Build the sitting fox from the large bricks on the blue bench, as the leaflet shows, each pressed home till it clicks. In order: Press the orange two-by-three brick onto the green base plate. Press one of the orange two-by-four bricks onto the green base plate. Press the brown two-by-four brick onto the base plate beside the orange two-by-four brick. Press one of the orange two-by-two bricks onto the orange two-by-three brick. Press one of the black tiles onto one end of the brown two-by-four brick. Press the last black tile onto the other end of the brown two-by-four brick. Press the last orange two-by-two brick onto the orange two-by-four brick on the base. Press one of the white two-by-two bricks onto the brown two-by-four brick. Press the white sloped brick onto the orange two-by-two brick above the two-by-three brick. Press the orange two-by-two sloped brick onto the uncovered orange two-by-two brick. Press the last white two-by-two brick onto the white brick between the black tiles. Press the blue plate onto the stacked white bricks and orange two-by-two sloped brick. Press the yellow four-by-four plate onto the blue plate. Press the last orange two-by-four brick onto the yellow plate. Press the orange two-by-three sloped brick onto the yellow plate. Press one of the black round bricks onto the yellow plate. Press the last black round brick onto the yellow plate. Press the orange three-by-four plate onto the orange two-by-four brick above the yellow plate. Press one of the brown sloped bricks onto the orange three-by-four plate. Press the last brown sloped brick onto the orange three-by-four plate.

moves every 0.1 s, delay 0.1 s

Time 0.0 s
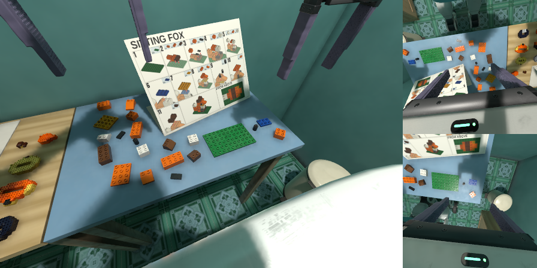C550 R562544335500600500593500535128e611490280 L458530313500600500407500464128e422476249 E479550

hold
R500498500 L500498500
R500492500e500492500 L500492500e500492500
R500485500e500484500 L500485500e500484500
R500479500e500479500 L500479500e500480500
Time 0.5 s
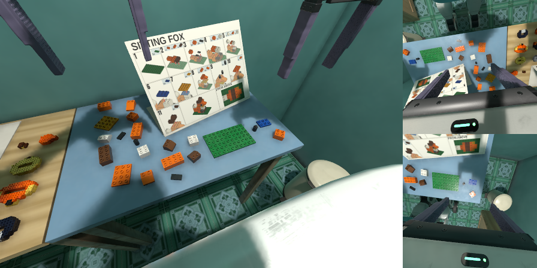C550 R562544335500600500594500535128e611490280 L458530314500600500407500464128e422476249 E479550

R500474500e499478500 L500474500e502479500
R500475500e499478500 L500475500e502479500
R500479500e499479500 L500479500e500480500
R500481500e500480500 L500481500e499480500
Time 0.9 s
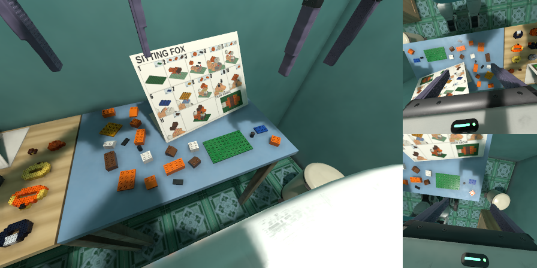C550 R562542335500600500593500536128e610489280 L458528314500600500407500464128e423476249 E479550

R500480500e500480500 L500480500e500480500
R500481500e500481500 L500481500e500480500
R500482500e500481500 L500482500e500480500
R500481500e500481500 L500481500e499480500
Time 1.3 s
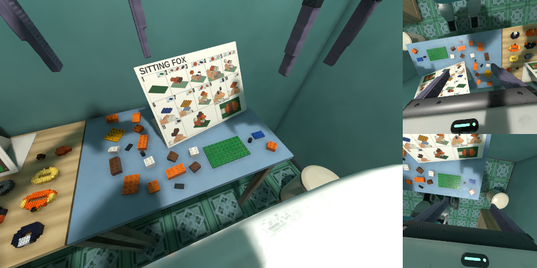C550 R562543335500600500593500536128e610489280 L458529313500600500407500464128e423476249 E479550

R500482500e501481500 L500481500e499480500
R500486500e502482501 L500486500e498480500
R500494500 L500494500
R500499500
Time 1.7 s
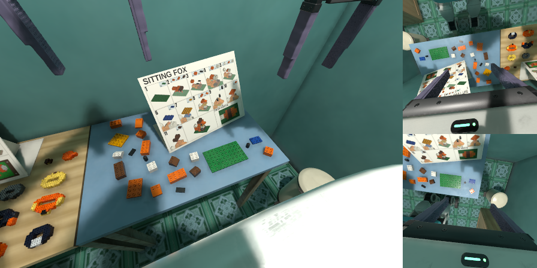C550 R562545335500600500593500536128e611490280 L458531313500600500407500464128e422476249 E479550

hold
hold
hold
hold
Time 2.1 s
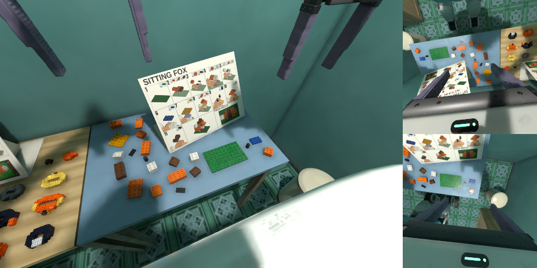C550 R562544335500600500593500535128e611490280 L458530313500600500407500464128e422476249 E479550

B501500494
B502500481
B503500465
R501500500 L502500501 B504500451
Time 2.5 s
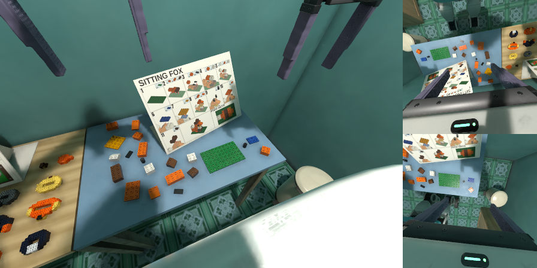C550 R562544335500600500593500535128e611490280 L458530313500600500407500464128e422476249 E479550

R502500499 B506500440
B507499434
B507499431
B506500432
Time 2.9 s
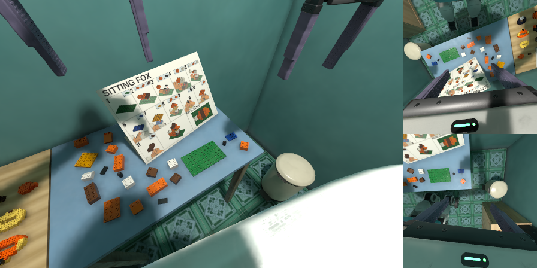C550 R562544335500600500593500535128e610490282 L459530314500600500407500464128e421476247 E479550

B505500437
B505500447
B504500459
R499500501 B503500473
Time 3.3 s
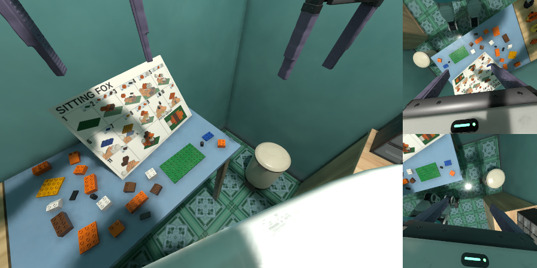C550 R562544335500600500593500535128e611490280 L459530314500600500407500464128e422476248 E479550

L499499499 B501500488
R498499500
L499500499
hold
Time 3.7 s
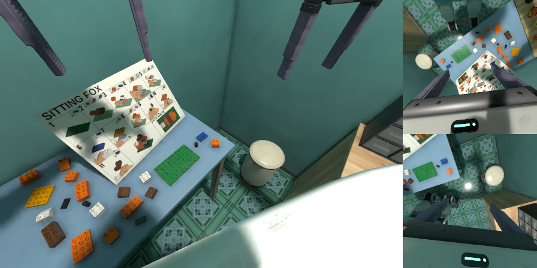C550 R562544335500600500593500536128e611490280 L459530313500600500407500464128e422476249 E479550

hold
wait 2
E501500
E517504
E545510
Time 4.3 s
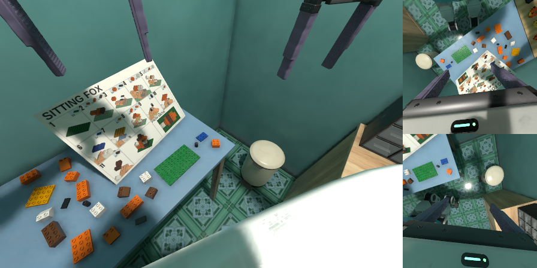C550 R563544334500600500594500534128e612490278 L460530314500600500406500466128e422476250 E480550

E578517
E600521
E603522
E585518
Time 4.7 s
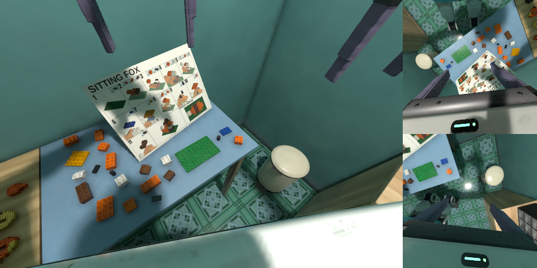C555 R597542304500600500600500497128e621488235 L493528324500600500400500502128e435475278 E501555

E553511
hold
hold
hold
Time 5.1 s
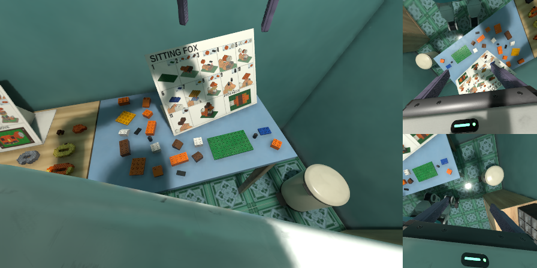C557 R609542286500600500598500479128e620488213 L510528324500600500402500520128e444474289 E512557

hold
hold
hold
L489504502
L477509505500499500496
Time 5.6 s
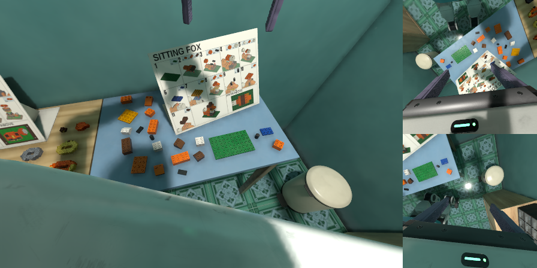C557 R609542286500600500598500479128e620488213 L509528324500600500402500521128e443474290 E512557

L465518508501497500500
L458528509502495500482e457503500
L455534510502495500500e455506498
L454535510502495500469e456510498
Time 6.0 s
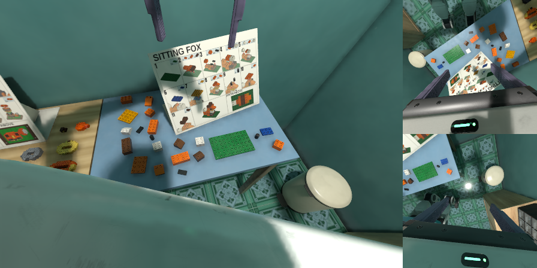C557 R609542286500600500598500479128e620488213 L489542329501600503401500514100e425476290 E512557

L453535510501494500500e458513497
L453535510501494500486e458517499
L454535511502495500500e458524502
L455536513502494500486e460530503
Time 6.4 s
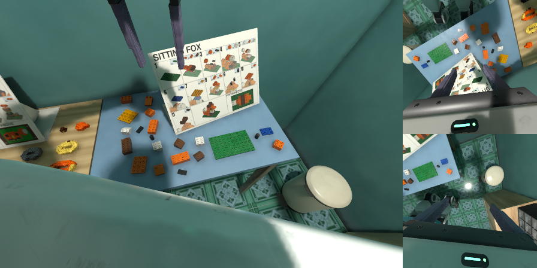C557 R609542286500600500598500479128e620488213 L471556333501600505400501507082e406484290 E512557

L456537515502494500500e463536503
L457537518502495501497e467537502
L458536521502495501500e472537502
L460536524502494501500
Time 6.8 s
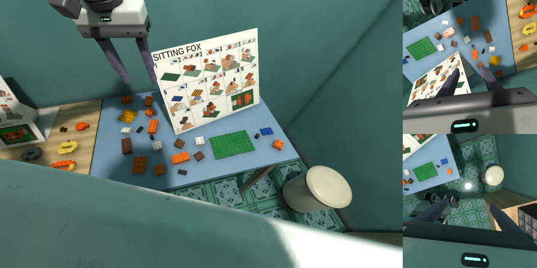C557 R609542286500600500598500479128e620488213 L452572340500600508400501498065e391500291 E512557

L461536527502494501500e483530500
L463536529502494501500e487528501
L465536532503494500500e493520502
L466536534503495500500e498517505
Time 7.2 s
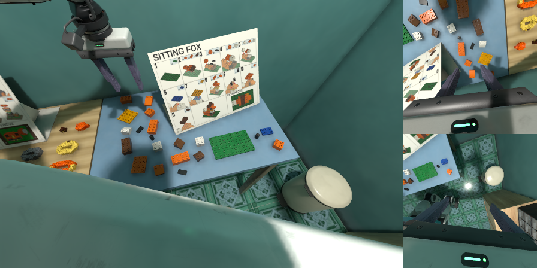C557 R609542286500600500598500479128e620488213 L436588353499599510401500489065e386511292 E512557

L467536534502495501500e500521507
L467536534503494501500e502522509
L468535534503494501500
L469534533503495500500
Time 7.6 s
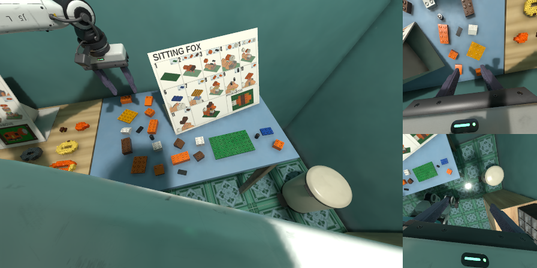C557 R609542286500600500598500479128e620488213 L419606370497599513402500480065e387520296 E512557

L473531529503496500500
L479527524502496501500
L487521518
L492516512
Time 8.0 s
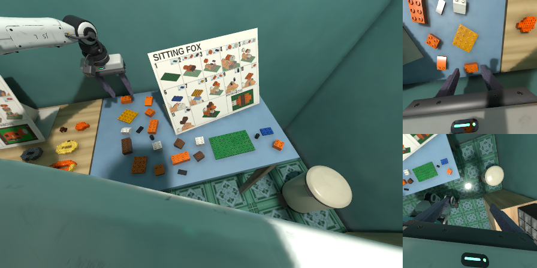C557 R609542286500600500598500479128e620488213 L410617379496599514403499475065e391527300 E512557

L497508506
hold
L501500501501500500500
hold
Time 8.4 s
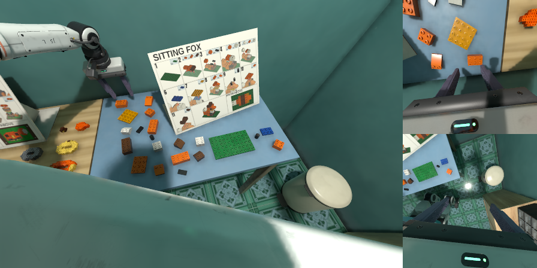C557 R609542286500600500598500479128e620488213 L410619380496599515403500475065e392528301 E512557

hold
L499497498500493500500
L498494497500485500492
L497495495500478500500
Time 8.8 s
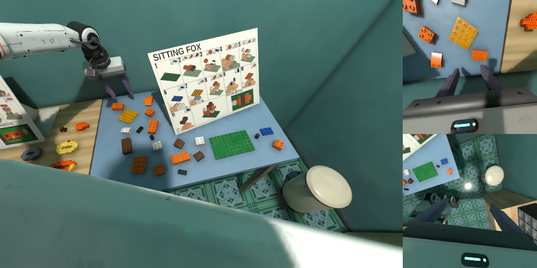C557 R609542286500600500598500479128e620488213 L409617379494599514408500461065e392527301 E512557

L495497492500473500485
L494498491500469500500e500492498
L494498490500468500500e500495499
L494499490500468500500e499500499
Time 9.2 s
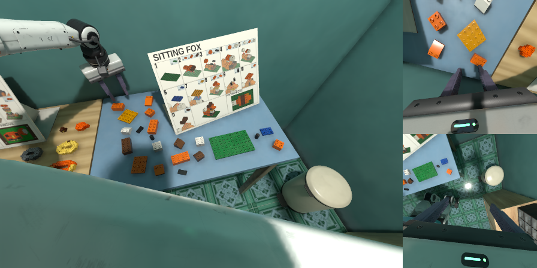C557 R609542286500600500598500479128e620488213 L406616375488599510436500424050e392525301 E512557

L494501490500468500500
L494502490500468500500
L495502490500469500500
L496503492500473500500
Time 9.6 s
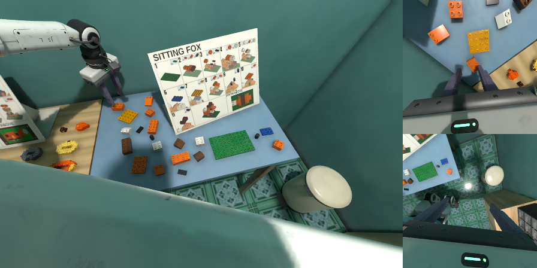C557 R609542286500600500598500479128e620488213 L404617371485599504473500404050e392526301 E512557

L497503494500478500500
L498504495500483500500e500506501
L499504497500488500500e499508500
L499503499500494500500e500504500
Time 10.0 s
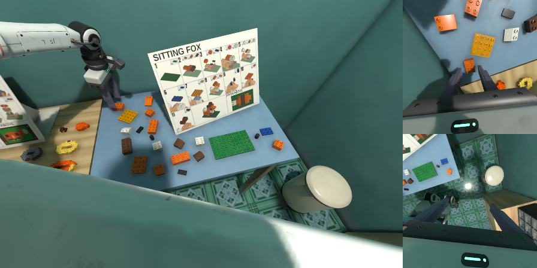C557 R609542286500600500598500479128e620488213 L403619369484599500501500400050e392528301 E512557

hold
hold
hold
L500507500500500500500
L500514500
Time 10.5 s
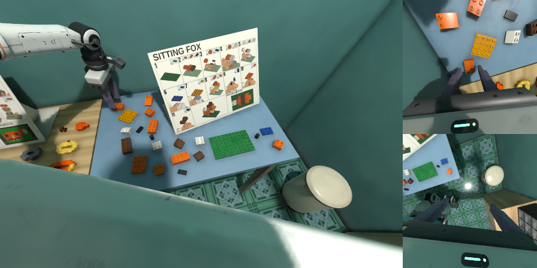C557 R609541286500600500598500479128e620487213 L403619369484599500501500400050e392528301 E512557

L500515500
L500513500500500500460
L500508500500500500460
L500503500500500500460
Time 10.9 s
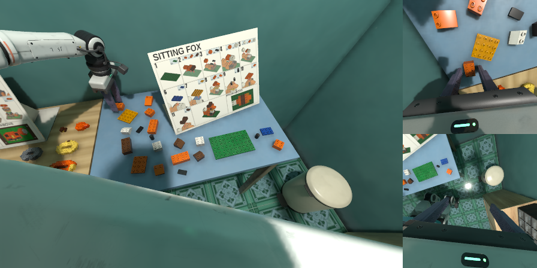C557 R609542286500600500598500479128e620487213 L403625369484599500502500400050e393531302 E512557

hold
L500500500500500500461
hold
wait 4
L501487499
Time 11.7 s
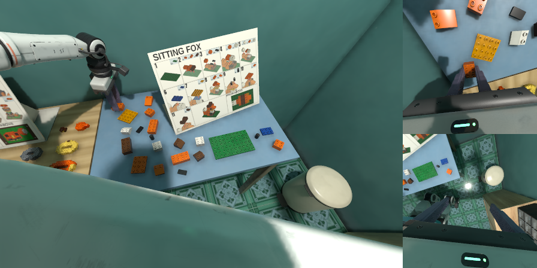C557 R609542286500600500598500479128e620487213 L403625369484599500502500400030e393531302 E512557

L504473497500499500500
L514464488500498500500
L525462479500497500500
L534470470500497500500
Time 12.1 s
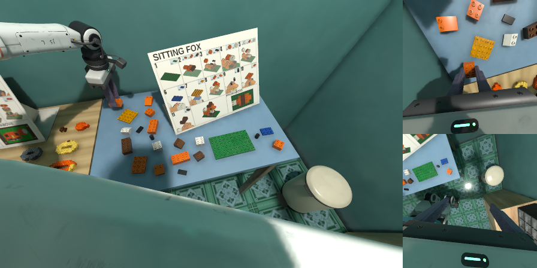C557 R609542286500600500598500479128e620487213 L409611364484599500504501400030e389524298 E512557

L541480464499497500500e495486493
L545489461499497500500e500489498
L547494461499497499500e503492501
L548496462499496499500e509492506
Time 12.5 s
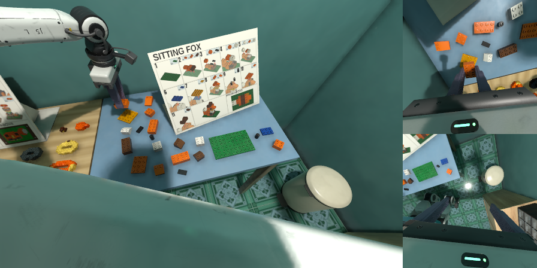C557 R609542286500600500598500479128e620487213 L428605348484599500508502400030e388519296 E512557

L549498463499496499500
L552500465499497500500
L554502469499497500500
L555504473499497499500
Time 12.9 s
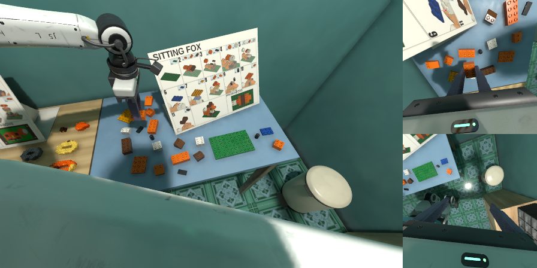C557 R609542286500600500598500479128e620487213 L451605333483599499514501401030e397517303 E512557

L556507476499497499500e539497522
L558509480499497499500e546498522
L558510484500497499500
L559511488500497499500
